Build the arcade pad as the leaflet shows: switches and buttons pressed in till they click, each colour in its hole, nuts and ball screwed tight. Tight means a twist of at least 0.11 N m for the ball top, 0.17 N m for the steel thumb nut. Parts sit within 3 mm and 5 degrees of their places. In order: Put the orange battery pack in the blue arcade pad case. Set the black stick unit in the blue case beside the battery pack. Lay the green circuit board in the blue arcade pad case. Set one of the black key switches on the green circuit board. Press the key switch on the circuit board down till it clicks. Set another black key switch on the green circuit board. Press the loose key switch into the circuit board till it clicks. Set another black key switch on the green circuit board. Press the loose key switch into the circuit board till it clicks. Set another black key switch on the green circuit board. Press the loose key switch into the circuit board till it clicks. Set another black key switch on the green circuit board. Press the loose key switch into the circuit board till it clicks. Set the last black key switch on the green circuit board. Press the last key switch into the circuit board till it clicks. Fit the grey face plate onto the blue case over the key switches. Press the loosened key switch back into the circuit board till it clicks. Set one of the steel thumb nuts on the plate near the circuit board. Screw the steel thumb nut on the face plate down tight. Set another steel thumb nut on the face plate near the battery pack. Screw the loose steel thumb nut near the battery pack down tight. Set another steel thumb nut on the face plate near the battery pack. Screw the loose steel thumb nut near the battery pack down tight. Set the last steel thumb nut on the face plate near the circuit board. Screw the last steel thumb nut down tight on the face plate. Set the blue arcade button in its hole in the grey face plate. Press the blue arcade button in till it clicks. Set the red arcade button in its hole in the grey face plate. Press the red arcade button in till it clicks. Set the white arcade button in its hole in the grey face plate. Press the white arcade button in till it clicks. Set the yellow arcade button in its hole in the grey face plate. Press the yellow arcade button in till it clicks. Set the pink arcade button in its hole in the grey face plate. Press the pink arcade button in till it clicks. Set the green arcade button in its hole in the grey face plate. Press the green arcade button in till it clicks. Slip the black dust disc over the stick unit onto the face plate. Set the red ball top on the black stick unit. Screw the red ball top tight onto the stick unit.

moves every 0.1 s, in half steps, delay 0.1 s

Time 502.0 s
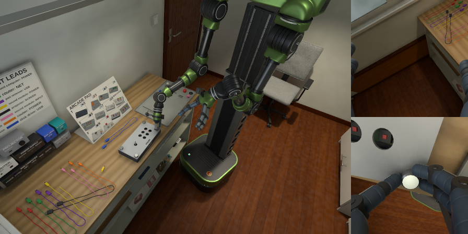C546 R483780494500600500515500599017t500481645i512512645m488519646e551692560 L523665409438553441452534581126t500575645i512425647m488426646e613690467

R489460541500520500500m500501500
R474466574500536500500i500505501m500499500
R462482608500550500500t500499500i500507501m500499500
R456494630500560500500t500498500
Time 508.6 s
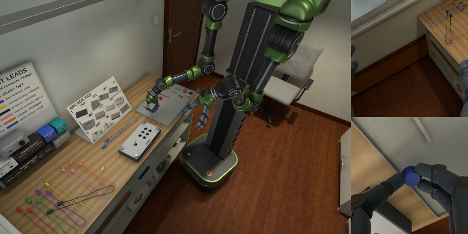C546 R470776533500600501587499550013t500486645i512516647m488517647e563693567 L523665409438553441452534581126t500575645i512425647m488426646e613690467

R475490338497464501500
R473488337498466499500i500490496m500490496
R473488337498468499500
R474488340498470499500
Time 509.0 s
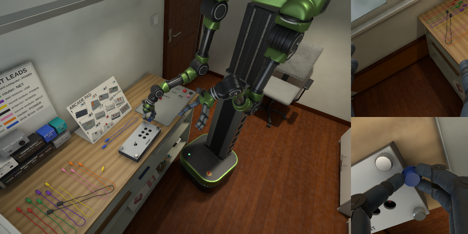C546 R466775507500600501575499566013t500486645i512516647m488517647e550692560 L523665409438553441452534581126t500575645i512425647m488426646e613690467

R475488347497474501500
R479492362497478501500
R485504396497482501500
R490518431
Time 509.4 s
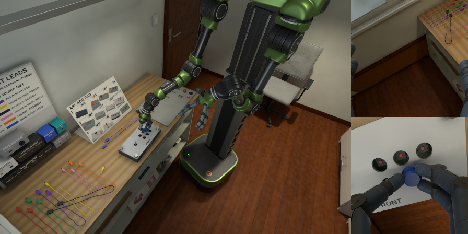C546 R462774483500600501564499577013t500486645i512516646m488516646e536688547 L523665408438553441452534581126t500575645i512425647m488426646e613690467

R497520465498494499500
hold
hold
hold
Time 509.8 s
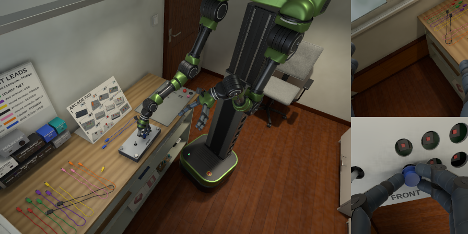C546 R461777474500600500560500580013t500486645i512516646m488516646e530685540 L523665408438553441452534581126t500575645i512425647m488426646e613690467

hold
hold
R501498498507500499500
R500500496512500497500
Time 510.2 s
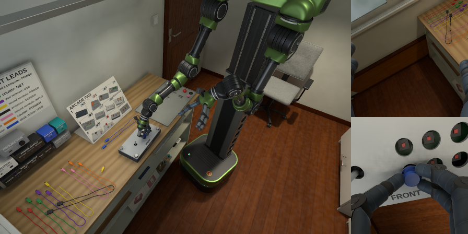C546 R461777474500600500560500580013t500486645i512516646m488516646e530685540 L523665408438553441452534581126t500575645i512425647m488426646e613690467

R501498494514500498500
R502500496512500497500
R503502499
R502504501
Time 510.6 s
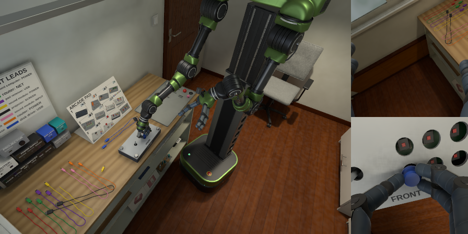C546 R461777473502600507560493580013t500486645i512516646m488516646e528683537 L523665408438553441452534581126t500575645i512425647m488426646e613690467

R502508501
R502510501t500508497
R502512501
R502512501
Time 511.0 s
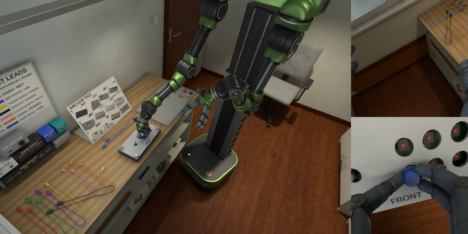C546 R461778473502600508560492580013t500486645i512516646m488517646e526682535 L523665409438553441452534581126t500575645i512425647m488426646e613690467

R502512501
hold
hold
hold
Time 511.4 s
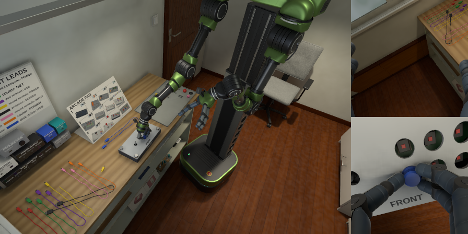C546 R461780473502600508560492580014t500486645i512516646m488517646e525681534 L523665408438553441452534581126t500575645i512425647m488426646e613690467

hold
Rt500504499i500495498m500495498
R502498501t500501500i500500501m500500501
Rt500498500i500502500m500502500
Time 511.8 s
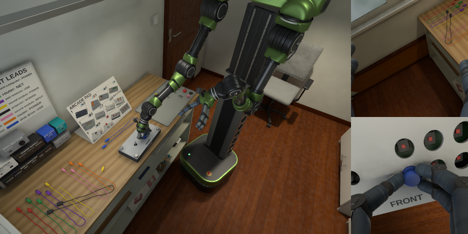C546 R460780473502600508560492580014t500486645i512516646m488517646e525681534 L523665409438553441452534581126t500575645i512425647m488426646e613690467

R502496501t500497500i500503500m500503500
R504488502
R503478504t500498500
R506470507501500498500i500501500
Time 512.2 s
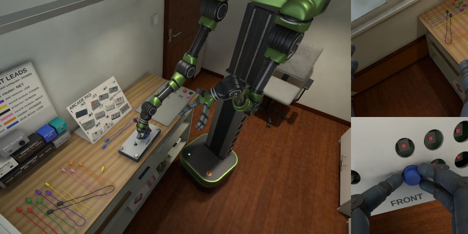C546 R461779473502600508560492580020t500483645i512519647m488520647e526681534 L523665408438553441452534581126t500575645i512425647m488426646e613690467

R507468512502500496500t500498500m500499500
R516476523504500491500t500497500
R523488531505500489500m500499500
R518498526505500489500t500498501m500501500
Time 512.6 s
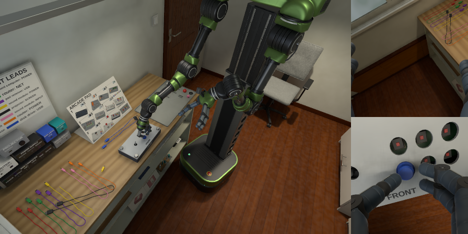C546 R462775475505599509560490580022t500480645i512520647m488519647e528683537 L523665408438553441452534581126t500575645i512425647m488426646e613690467

R512506517m500501500
R506514507
R504522502
R504530502
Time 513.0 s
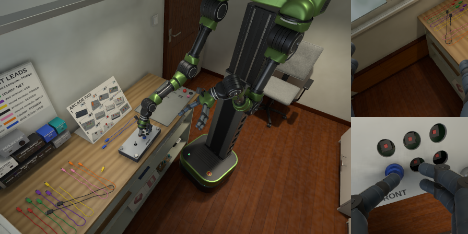C546 R464776477509599511559486579023t500480645i512520647m488520647e529684539 L523665408438553441452534581126t500575645i512425647m488426646e613690467

R505536504
R508534506t500496501
R511530510t500493503
R512512512t500490504
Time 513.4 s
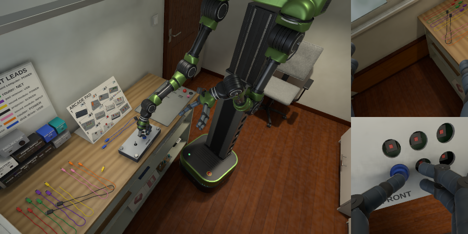C546 R463777476507599509560488579017t500486642i512520647m488520647e527682537 L523665409438553441452534581126t500575645i512425647m488426646e613690467

R512494512t500488505
R512482512t500487505
R509472509t500488505
R505466504
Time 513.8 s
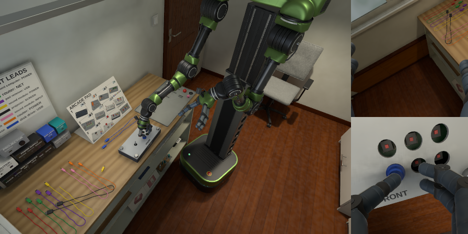C546 R464776477508599511559487579024t500478646i512520647m488520647e528684538 L523665408438553442452534581126t500575645i512425647m488426646e613690467

R504464502t500499500
R504472502t500505498
Rt500506498
hold
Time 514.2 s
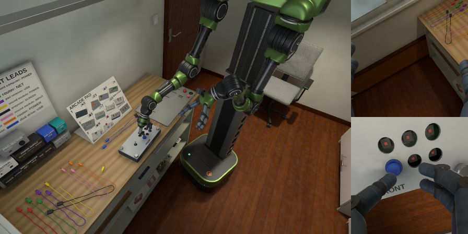C546 R464771478509599511559486579027t500476646i512520647m488520647e531685540 L523665408438553441452534581126t500575645i512425647m488426646e613690467

hold
hold
hold
R506500520499500502500t500499500i500502500m500502500
R510502545
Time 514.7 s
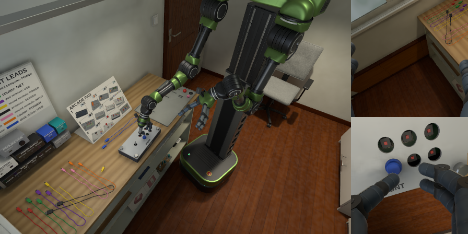C546 R464771478509599511559486579025t500478646i512520647m488520647e531685540 L523665408438553441452534581126t500575645i512425647m488426646e613690467

R516504578496500503500
R520506602
R525508625496500503500
R527508639496498503500
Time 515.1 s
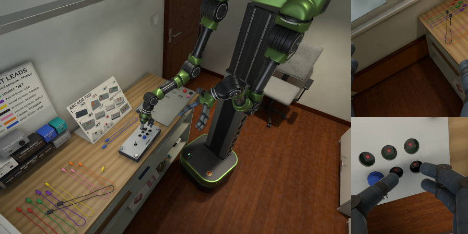C546 R466772489508599510559488580027t500477646i512522647m488522647e537688548 L523665408438553442452534581126t500575645i512425647m488426646e613690467

R528510646496498503500
R529510649496498503500
R530510647496500503500
R530510647496500503500
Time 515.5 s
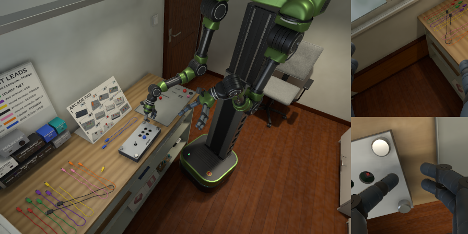C546 R470773512506600507559491580027t500477646i512522647m488522647e549692560 L523665409438553442452534581126t500575645i512425647m488426646e613690467

R530510647496500503500
R531510650496498503500
R531510650497498505500
R529508649497498505500
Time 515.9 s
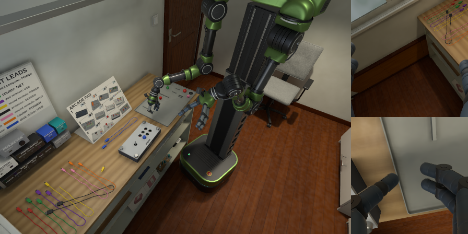C546 R474775535505600505559494581027t500477646i512522647m488522647e561693566 L523665409438553442452534581126t500575645i512425647m488426646e613690467

R530510647498498504500
R530510647496498503500
R530510647496498503500
R530510647
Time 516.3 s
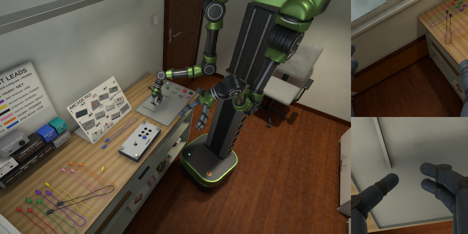C546 R478777559502600502558497581027t500477646i512522647m488522647e569692565 L523665409438553442452534581126t500575645i512425647m488426646e613690467

R528510642498500504500
R525508629499500502500
R520506607499500502500
R516504583
